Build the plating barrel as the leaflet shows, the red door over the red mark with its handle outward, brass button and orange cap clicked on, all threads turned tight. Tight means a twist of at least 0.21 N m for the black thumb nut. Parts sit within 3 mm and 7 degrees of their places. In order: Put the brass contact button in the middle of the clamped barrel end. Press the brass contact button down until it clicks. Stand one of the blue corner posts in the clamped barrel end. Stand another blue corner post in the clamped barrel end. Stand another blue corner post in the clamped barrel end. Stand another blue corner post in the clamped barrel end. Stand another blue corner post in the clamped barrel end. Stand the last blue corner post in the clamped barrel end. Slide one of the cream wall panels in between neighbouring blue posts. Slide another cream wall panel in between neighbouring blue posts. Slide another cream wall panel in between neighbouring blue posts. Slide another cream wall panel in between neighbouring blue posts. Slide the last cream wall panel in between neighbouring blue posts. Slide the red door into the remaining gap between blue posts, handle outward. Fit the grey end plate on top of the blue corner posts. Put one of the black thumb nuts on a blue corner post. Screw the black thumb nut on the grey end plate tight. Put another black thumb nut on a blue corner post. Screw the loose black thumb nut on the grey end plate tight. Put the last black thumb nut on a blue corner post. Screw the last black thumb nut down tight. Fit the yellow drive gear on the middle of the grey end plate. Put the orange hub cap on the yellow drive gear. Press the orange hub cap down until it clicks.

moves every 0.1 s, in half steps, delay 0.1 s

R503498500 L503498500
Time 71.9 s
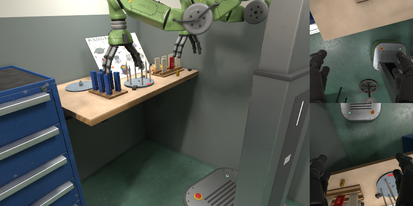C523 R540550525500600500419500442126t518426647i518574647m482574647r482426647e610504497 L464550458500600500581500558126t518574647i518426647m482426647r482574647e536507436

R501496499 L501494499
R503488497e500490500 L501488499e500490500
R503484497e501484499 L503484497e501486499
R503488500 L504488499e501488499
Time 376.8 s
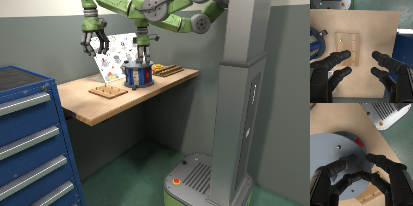C523 R481561532500600500516500401017t518484647i518516647m482506640r482494640e557515537 L430539489500600501437501422039t518527646i518472646m482472647r482528647e502496468

hold
hold
R503500497499518498500
R502500493499542498500
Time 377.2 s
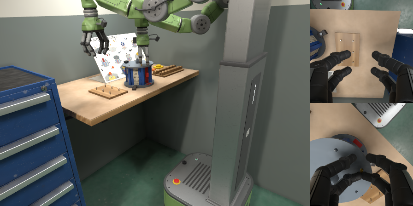C523 R481561531500600500506500400017t518484647i518516647m482506640r482494640e557515536 L430539489500600501437501422039t518527646i518472646m482472647r482528647e502496468

R500500490500568500500
R497500487500586500500
R496500485500594500500
R494500487500592500500
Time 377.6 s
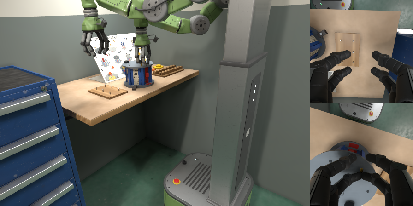C523 R480561529500600500456500410017t518484647i518516647m482506640r482494640e555516536 L430539489500600501437501422039t518527646i518472646m482472647r482528647e502496467

R494500489500578500500
R495500494500558500500
R499500496498532501500
R500500497
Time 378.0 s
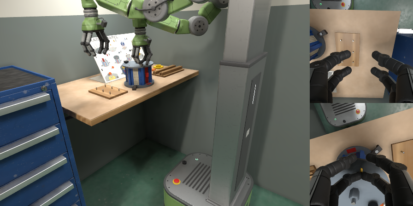C523 R479561528500600501418501443017t518484647i518516647m482506639r482493640e554517535 L430539489500600501437500422039t518527646i518472646m482472647r482528647e502496468

hold
hold
Rm500512501r500488501
Rm500511500r500489500
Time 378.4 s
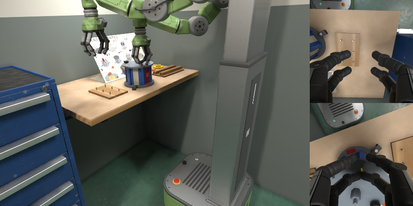C523 R479561528500600500417500444017t518484647i518516647m482506639r482493640e554517535 L430539489500600501437500422039t518527646i518472646m482472647r482528647e502496467

Rm500510499r500490499
Rm500516503r500485502
Rm500516505r500484505
Rm500510505r500490505
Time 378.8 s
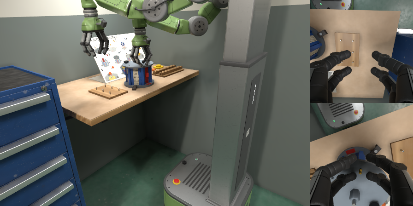C523 R479562527500600500417500444017t518484647i518516647m482520640r482479640e554517535 L430539488500600501437501422039t518527646i518472646m482472647r482528647e502496467

Rm500505504r500495504
R503498500m500502503r500499503
Rr500499502
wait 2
R507496505500476500500
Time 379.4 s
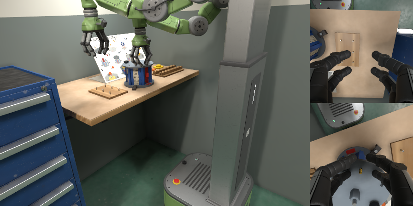C523 R479561528500600500417500444017t518484647i518516647m482529646r482470646e554517535 L430539489500600501437501422039t518527646i518472646m482472647r482528647e502496467

R511492507500450500500
R512494511500418500500
R513498516500396500500
R509498518500384500500
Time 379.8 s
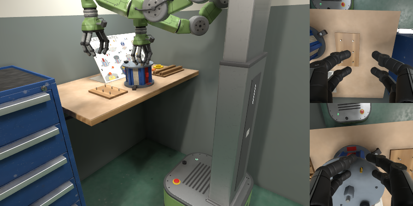C523 R480561529500600500440500420017t518484647i518516647m482529646r482470646e555517535 L430539489500600501437501422039t518527646i518472646m482472647r482528647e502496467

R507498518500382500500
R503500516500382500500
R498500517500382500500
R495502517501382502500
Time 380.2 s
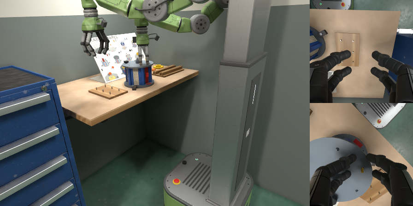C523 R481561532500600500519499402017t518484647i518516647m482529646r482470646e556515537 L430539489500600501437501422039t518527646i518472646m482472647r482528647e502496467

R491504515501386502500
R493504511500406500500
R495502507500432500500
R498502504500462500500e498488501 Le498502501
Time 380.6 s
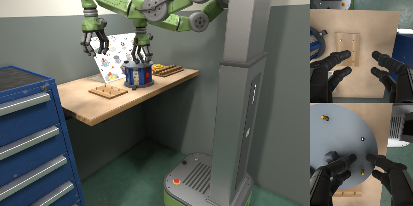C523 R479561535501600500583499444017t518484647i518516647m482529646r482470646e555512537 L430539489500600501437501422039t518527646i518472646m482472647r482528647e502496467

hold
hold
hold
R503496497
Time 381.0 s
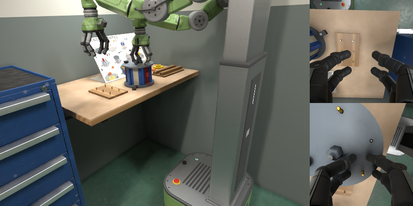C523 R478562536501600500591499458017t518484647i518516647m482529646r482470646e554511538 L430539489500600501437501422039t518527646i518472646m482472647r482528647e502497467

R505496496
hold
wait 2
Rm500490502r500511501
Rm500480494r500520494
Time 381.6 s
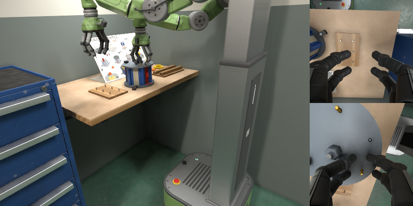C523 R479562535501600500591499458017t518484647i518516647m482529646r482470646e555511537 L430539489500600501437501422039t518527646i518472646m482472647r482528647e502497468

Rm500480494r500520494
Rm500480492r500520492
Rm500482491r500518491
Rm500482490r500518490
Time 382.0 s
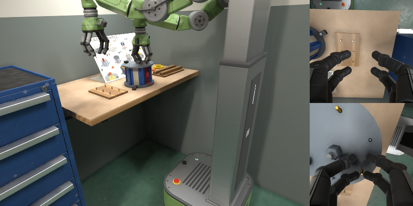C523 R479562535501600500591499458017t518484647i518516647m482509641r482491641e555511537 L430539489500600501437501422039t518527646i518472646m482472647r482528647e502497468

Rm500483489r500517489
Rm500483489
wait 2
R506500501501518502500
R509500498501542502500
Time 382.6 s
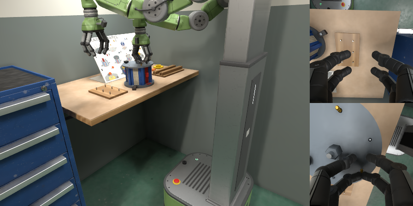C523 R479561535501600500591499458017t518484647i518516647m482507640r482494639e555511537 L430539489500600501437501422039t518527646i518472646m482472647r482528647e502497468

R511500494500568500500
R511500491500586500500
R510500490500594500500
R508500488500594500500
